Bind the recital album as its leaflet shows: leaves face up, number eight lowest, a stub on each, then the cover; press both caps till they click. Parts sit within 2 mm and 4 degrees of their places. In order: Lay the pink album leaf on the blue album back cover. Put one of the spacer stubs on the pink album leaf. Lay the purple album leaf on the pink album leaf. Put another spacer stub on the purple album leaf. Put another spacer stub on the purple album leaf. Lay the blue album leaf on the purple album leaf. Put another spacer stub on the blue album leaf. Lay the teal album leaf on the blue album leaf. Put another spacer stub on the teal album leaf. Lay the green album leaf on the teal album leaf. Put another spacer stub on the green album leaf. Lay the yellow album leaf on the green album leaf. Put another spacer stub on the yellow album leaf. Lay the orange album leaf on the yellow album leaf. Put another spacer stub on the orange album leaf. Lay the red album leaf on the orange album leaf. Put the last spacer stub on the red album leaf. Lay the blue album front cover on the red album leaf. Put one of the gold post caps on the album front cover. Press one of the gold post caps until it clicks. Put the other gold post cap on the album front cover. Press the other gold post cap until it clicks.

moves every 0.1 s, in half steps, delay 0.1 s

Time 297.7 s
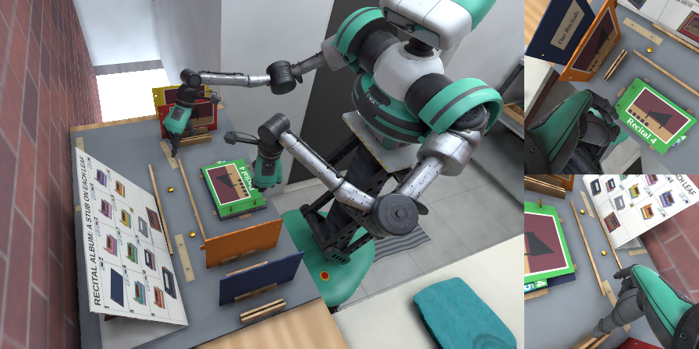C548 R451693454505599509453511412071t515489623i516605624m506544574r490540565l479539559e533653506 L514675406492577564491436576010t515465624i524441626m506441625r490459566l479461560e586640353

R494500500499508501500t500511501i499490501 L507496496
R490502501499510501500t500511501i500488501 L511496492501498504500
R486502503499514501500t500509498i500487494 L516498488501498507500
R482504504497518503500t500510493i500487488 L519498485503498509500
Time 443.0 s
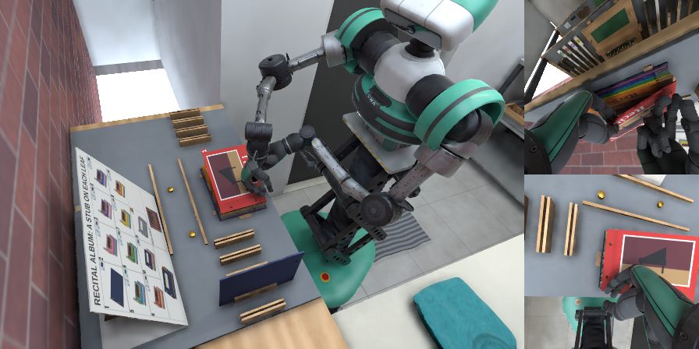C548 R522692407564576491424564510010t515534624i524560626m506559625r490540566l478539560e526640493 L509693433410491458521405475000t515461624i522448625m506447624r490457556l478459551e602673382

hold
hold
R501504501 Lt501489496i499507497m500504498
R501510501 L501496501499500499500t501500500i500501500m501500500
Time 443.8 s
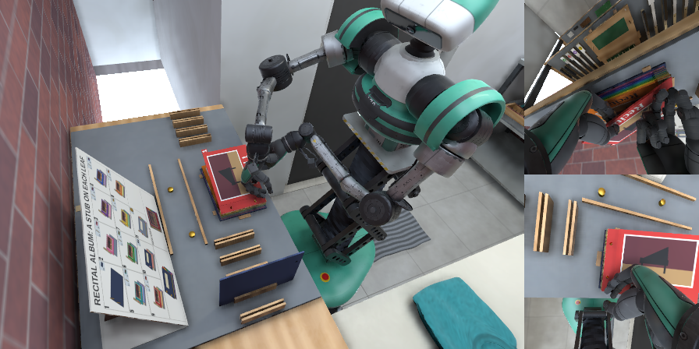C548 R522694407564576491424564510009t515534624i524560626m506558625r490540566l478539560e526641494 L509693434409500459510403477003t515463624i522445626m506445625r490457556l478459551e601672383

R500500500m500503501 L501504521496510443500t500502500i499498499m500497500
L501506530503506448500
R500496500 L503510541507502461500e461482540
R500488500 L506512550508500473500i500500499e463478530
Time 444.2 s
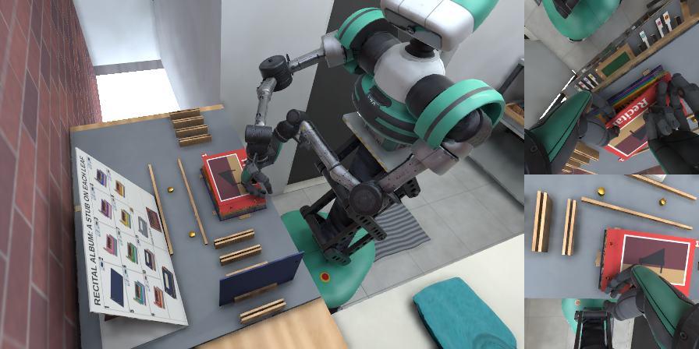C548 R522695407564576491424564510010t515534624i524560626m506560626r490540566l478539560e526641494 L510696438413535465470406481009t515466624i521442626m506442625r490457556l478459551e593670391

R497464500m500499500 L511510555505500485500i500501499e467478523
R491438503 L520502556504500493500r500500501e470476518
R476420507 L533472538503500497500i501498501m500499500r500500503l500501502e469472494
R460414508 L543444517t500501500i502498501r500501503l500502505e465466472
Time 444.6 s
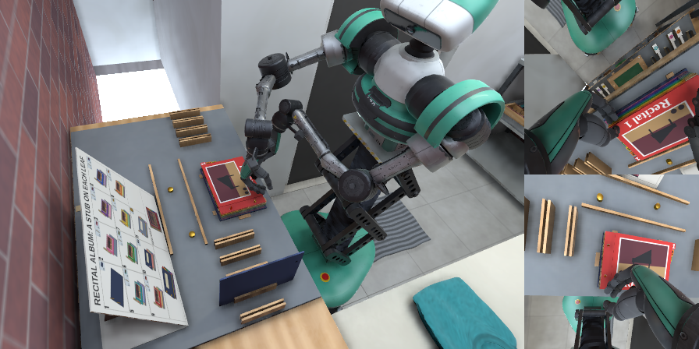C548 R521688408564577491424564510010t515534624i524560626m506559626r490540566l478539560e525639494 L512699450418547467458412477009t515466624i521442625m506442625r490457556l478459551e585664396

R463430505 L540440501m500498500r500502507l500501504e468468470
R473452504 L528450495i501499500e478474477
R486474503 L514470495r500500503l501500502e489484488
Lr500500502
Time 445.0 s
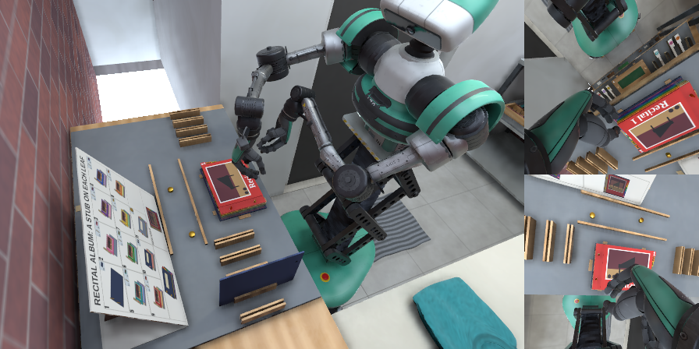C548 R514673409564577491424564511010t515534624i524560626m506559626r490540566l478539560e522632494 L520688452418548468458412477011t515466624i523440626m506440625r490460563l478460556e578657391

Lr500500502l500500502
Ll500500502
hold
hold
R487498512493488498500 L503498492501500501500l501501501
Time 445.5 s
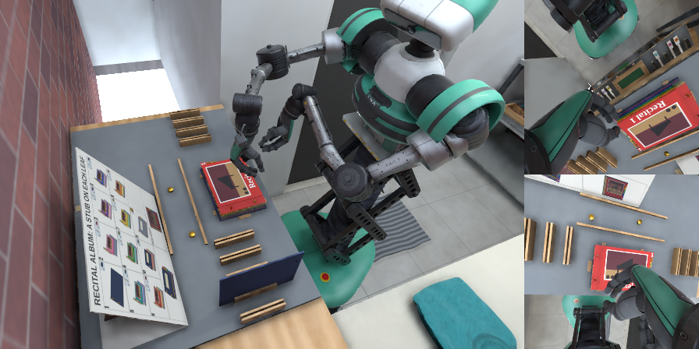C548 R513672409564576491424564510010t515534624i524560626m506559626r490540566l478539560e522631493 L521686452419548467458412477012t515466624i523440625m506440625r490459566l478460559e578656390

R470500526486474497500 L507500482501502504500
R450506537482460498500 L510504473503502506500
R435516542480450500500 L512504466504502504500
R424528545483446505500 L515504455504502504500
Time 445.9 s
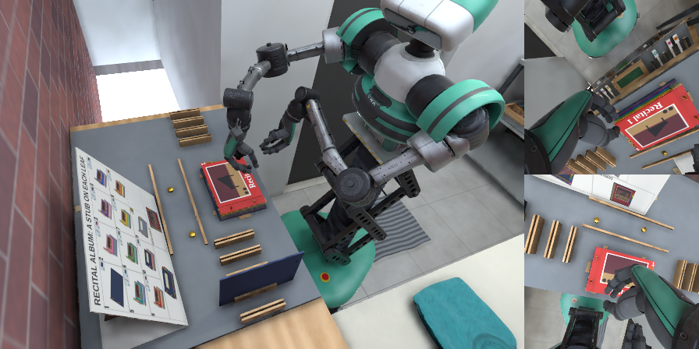C548 R507673414566575496425565491010t515534624i524560626m506559626r490540566l478539560e522632499 L522687448417546469460412476012t515466624i523440625m506440625r490459566l479461560e580657386

R417538543487444512500e498496513 L517504448503502506500
R411546538494444520500 L520502445501502504500
R407548533499444525500 L521498444
R410548525504442527500 L521494447500500497500
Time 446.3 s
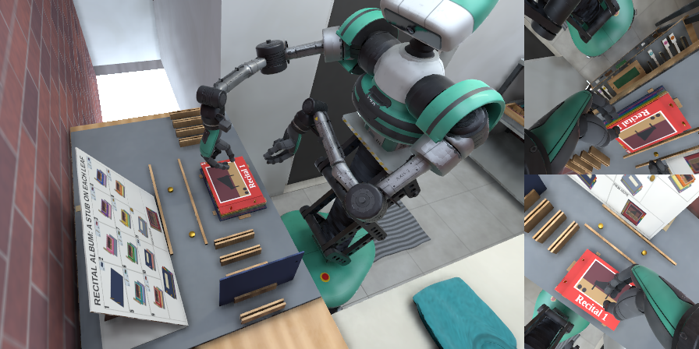C548 R489681424558580516432558455010t515534624i524560626m506559626r490540566l478539560e521631501 L526688438415544471462411475012t515466624i523440625m506440625r490459566l479461560e586659374

R419546517508446526500 L519492454497498494500
R443542507507460519500 L516490462494496494500
R469538502505478511500 L515492469494496494500
R487536501503490506500 L512494478494496494500
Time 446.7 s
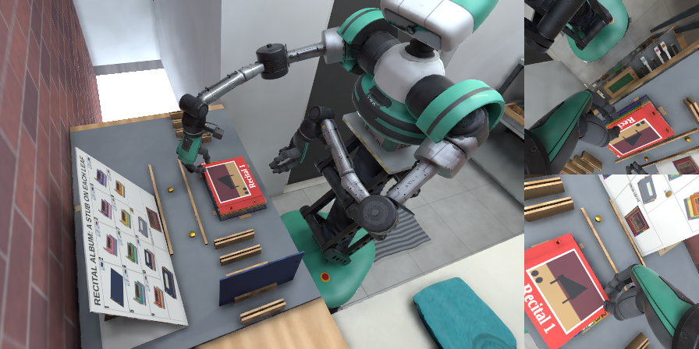C548 R471692429535586537445550433010t515534624i524560626m506559626r490540566l478539560e522630491 L530687428416546470460412476012t515466624i523440625m506440625r490459566l479461560e590657365

R497530500 L507494487
R501516499 L504496493499498499500
hold
R500498500
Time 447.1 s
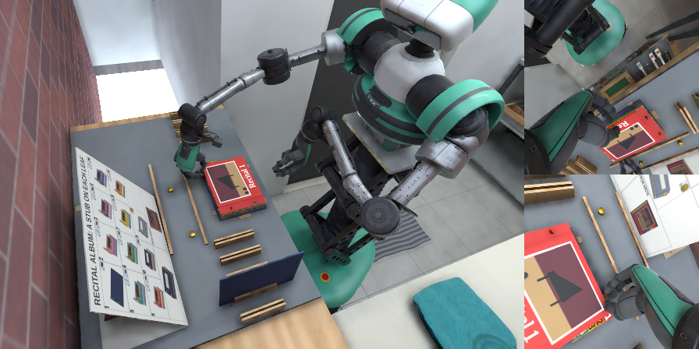C548 R469699429531587539447550432010t515534624i524560626m506559626r490540566l478539560e523632488 L532686424418547468458412477012t515466624i523440625m506440625r490459566l479461560e591657363

hold
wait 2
R504498502
R508498503
R510498504
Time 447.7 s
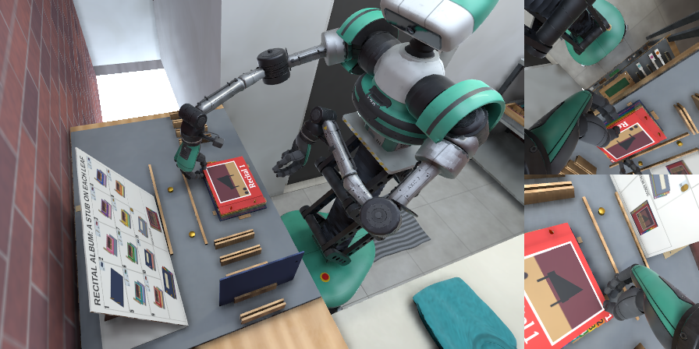C548 R470699429531587539447550432010t515534624i524560626m506559626r490540566l478539560e523632488 L532686424418548467458412477012t515466624i523440625m506440625r490459566l479461560e591657363

R508498503
hold
hold
hold
R492486497
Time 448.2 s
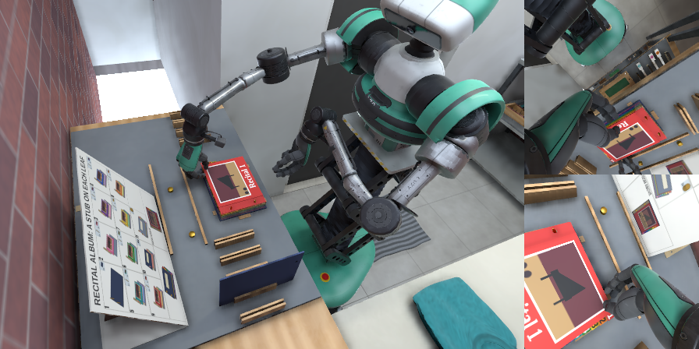C548 R471699430531587539447550432010t515534624i524560626m506559626r490540566l478539560e523632490 L532686424418548467458412477012t515466624i523440625m506440625r490459566l479461560e591657363

R483468494
R489442494
R496426496
R497430500
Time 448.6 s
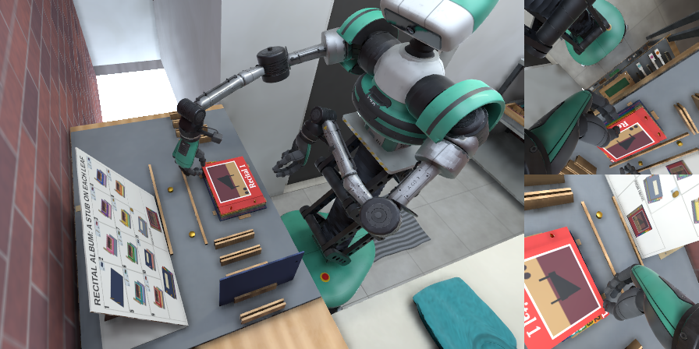C548 R469692429531587539447550432010t515534624i524560626m506559626r490540566l478539560e522629488 L532686424418548467458412477012t515466624i523440625m506440625r490459566l479461560e591657363

R499448501e493476504
R501472501
hold
R500498500
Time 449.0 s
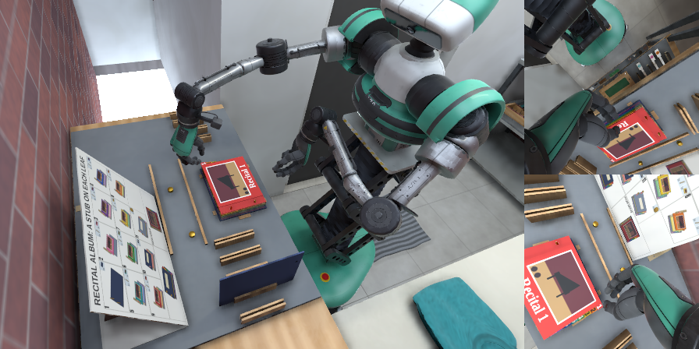C548 R468681429531587539446550432010t515534624i524560626m506559626r490540566l478539560e521624490 L532686424418548467458412477012t515466624i523440625m506440625r490459566l479461560e591657363

hold
hold
hold
Rt504502500i501505501m500501500
Rt527513496i503524502m501516504r500500505l501500501
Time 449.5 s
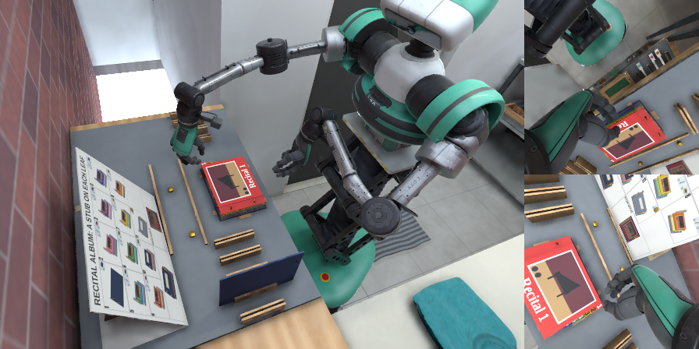C548 R468681429531587539447550432010t515534624i524560626m506559626r490540566l478539560e521624490 L532686424418548467458412477012t515466624i523440625m506440625r490459566l479461560e591657363

Rt545530484i504555492m501547504r498509535l500500516
Rt543544469i503569476m499576488r494551554l493522540
Rt519550459i500554472m497571474r492595529l482564536
Rt495541465r495586498l482576509
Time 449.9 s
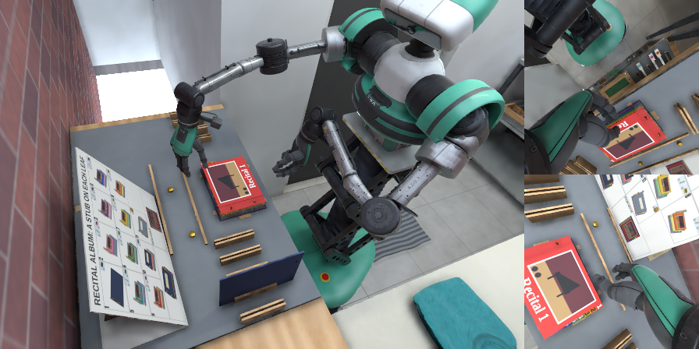C548 R468681429531587539447550432040t566571602i528626612m506625624r486570618l476550593e521624490 L532686424418548467458412477012t515466624i523440625m506440625r490459566l479461560e591657363

Rt490524479i499509491m499515486l488556484
Rt494508494i500501499m500502497l497523485
Rt498496505i501492507m500477516r501493505l499505496
Rt493488514i502480516m500420517r503447516l502482512
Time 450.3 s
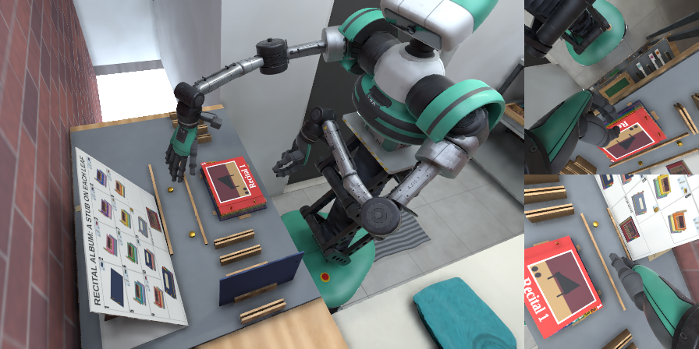C548 R468681429531587539447550432028t560602575i527641600m504649606r483637605l460620588e521624490 L532686424418548467458412477012t515466624i523440625m506440625r490459566l479461560e591657363

Rt484483517i502477517m501396477r506407489l511437512
Rt474484514i501483511m501425440r506418449l518421477
Rt477490506m501473447r503459444l513445454
Rt487494500i500496502r501493470l509483461
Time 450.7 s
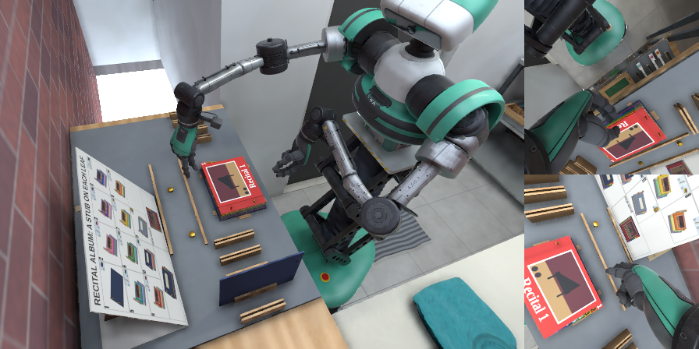C548 R468681429531587539447550432000t543584597i529617618m505540576r490538579l473541584e521624490 L532686424418548467458412477012t515466624i523440625m506440625r490459566l479461560e591657363

Rt496495494i500494503m500500494l503499486
Rt502494498r500501494l501501495
Rt500497499l500501496 B500499502
Rt500497500r500501497 B499496509
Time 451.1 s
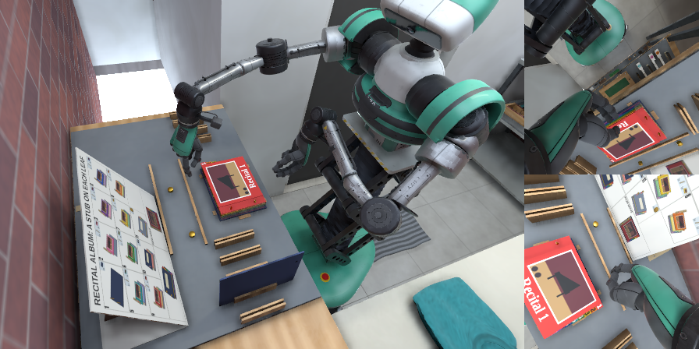C548 R468681429531587539447550432000t533580595i529611621m505540564r490537560l478537556e521624490 L532686424418548467458412477012t515466624i523440625m506440625r490459566l479461560e591657363

B498492520
Rt500499500 B497488531
B496483541
B495479550
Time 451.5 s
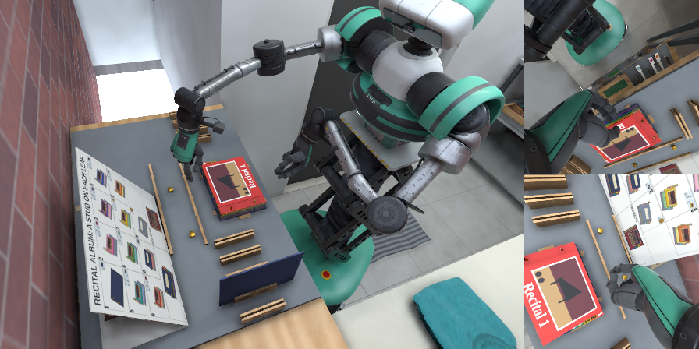C548 R470681422528587541452550428000t533578594i529610621m505540564r490537559l478538555e518624488 L534686422421548462460412474012t515466624i523440625m506440625r490459566l479461560e596657365

B494477558
B494474565
B494471570
L499498501 B494469575
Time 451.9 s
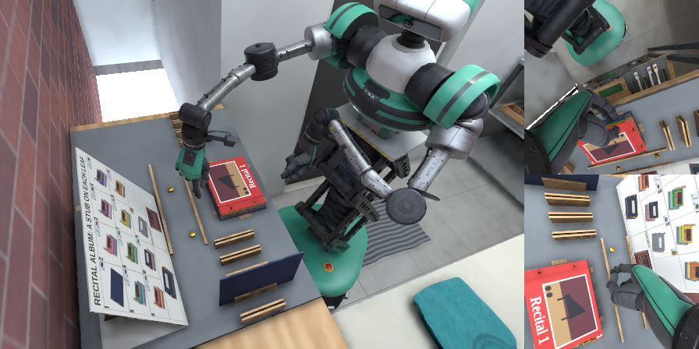C548 R476681406520587546466550420000t533578594i529610621m505540564r490537559l478538555e512624480 L539686418429548448465412467012t515466624i523440625m506440625r490459566l479461560e609657373

R499498501 B493468578
B493468579
B493468578
B494469576
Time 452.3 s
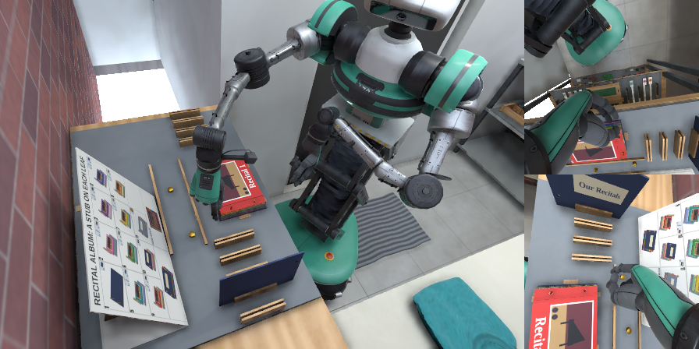C548 R487681388509587549485550415000t533578594i529610621m505540564r490537559l478538555e505624468 L546686414444548432474412460012t515466624i523440625m506440625r490459566l479461560e625657387

B494470573
B494472569
B494475562
B495478554
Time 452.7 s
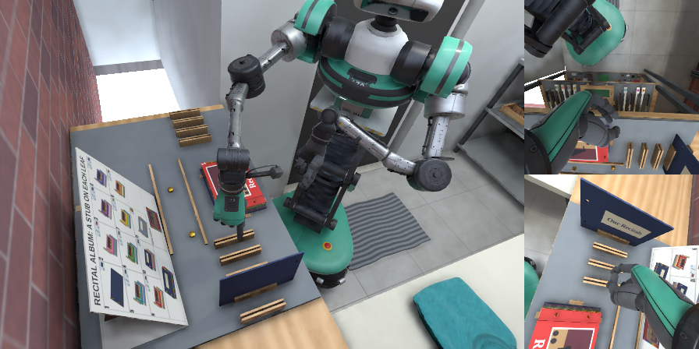C548 R502681374498587550504550413000t533578594i529610621m505540564r490537559l478538555e502624456 L553686412460548422483412455012t515466624i523440625m506440625r490459566l479461560e636657403

B496481546
B496485537
B497490527
B498494516
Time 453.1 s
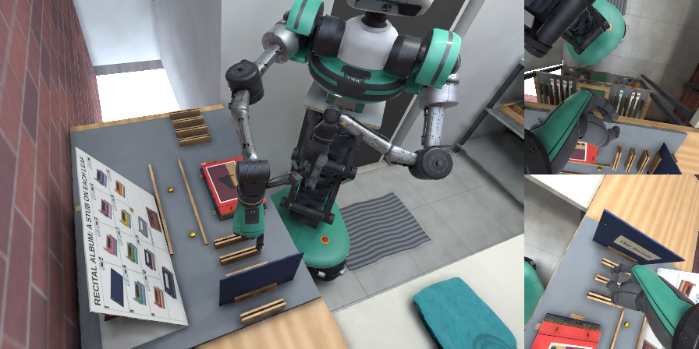C548 R511681368491587549515550415000t533578594i529610621m505540564r490537559l478538555e501624448 L557686412470548417489412453012t515466624i523440625m506440625r490459566l479461560e642657415

hold
hold
hold
hold
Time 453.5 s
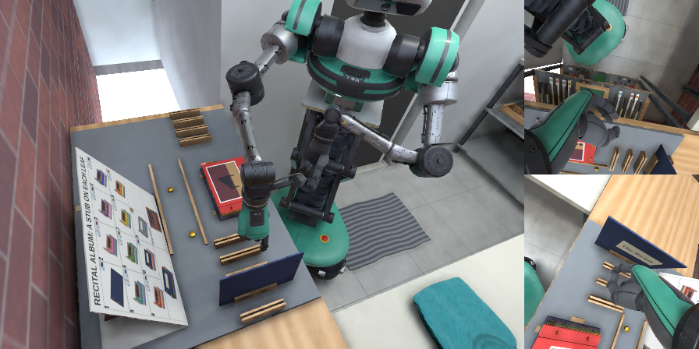C548 R513681367490587549517550415000t533578594i529610621m505540564r490537559l478538555e501624446 L558686412471548417490412453012t515466624i523440625m506440625r490459566l479461560e643657417

hold
R497470506503504497500
R494438508507506493500
R487408515509510489500
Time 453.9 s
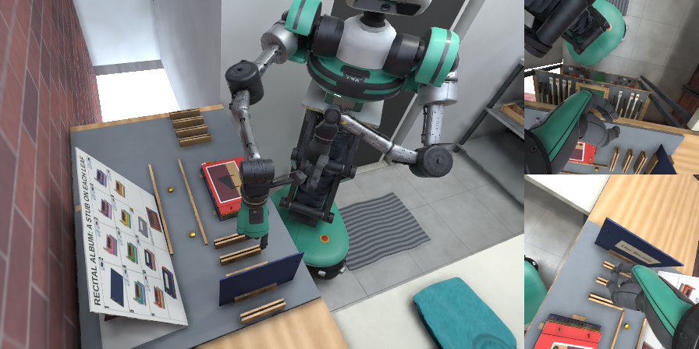C548 R512677367493586550516551415000t533578594i529610621m505540564r490537559l478538555e501623446 L558686412471548417490412453012t515466624i523440625m506440625r490459566l479461560e643657417

R477390525509514486500
R458388537506516483500
R442398547503516483500
R424414559499518482500e432482556
